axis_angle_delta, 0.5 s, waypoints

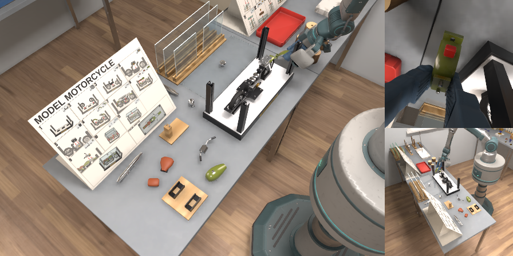R 484 -351 825, 51 10 -85, -17 99 1, 25. Base. Camera 192 595 1706, 36 -42 -83, -78 -62 -2

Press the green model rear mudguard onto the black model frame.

position: 0.1 -0.1 11.4; rotation: 0.59 0.28 0.75 0.2; gripper: 1.3
base: 0.0 0.0 0.0
